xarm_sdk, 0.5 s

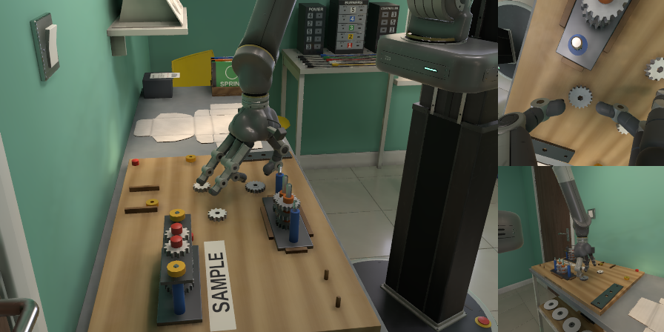R 495 -92 53, -1 0 -100, 100 3 -1, 48, tips 0 -37 158, 30 125 157, 0 35 161, -30 125 157. Base. Camera 1016 760 555, -46 -78 -43, -86 51 0
arm.set_servo_cartesian([494.9, -92.2, 53.1, -179.7, 0.0, 91.6])
arm.set_gripper_position(270)
arm.move_thumb(0.0, -37.2, 158.3)
arm.move_index(30.3, 124.9, 156.9)
arm.move_middle(0.0, 34.5, 161.0)
arm.move_ring(-30.3, 124.5, 156.7)
base.move(0.0, 0.0, 0.0)

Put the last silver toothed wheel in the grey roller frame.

arm.set_servo_cartesian([494.9, -91.9, 43.6, -179.8, 0.2, 91.6])
arm.set_gripper_position(271)
arm.move_thumb(0.0, -36.9, 158.3)
arm.move_index(30.3, 124.8, 157.0)
arm.move_middle(0.0, 34.1, 160.6)
arm.move_ring(-30.3, 124.6, 156.6)
base.move(0.3, 0.0, 0.0)
